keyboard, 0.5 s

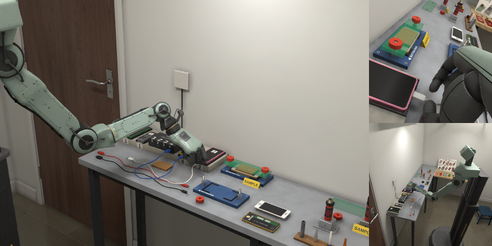R 51 881 1696, 18 97 17, 74 -2 -68, 8, tips 21 36 129, 24 74 132, 8 53 78, -13 50 69. Base. Camera 1728, 0 38 92, 100 0 0

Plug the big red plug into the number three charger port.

> a6 r4 s8 q2 j1 thumb 0 1 0 index 0 -1 0 middle 0 0 8 ring 0 0 7
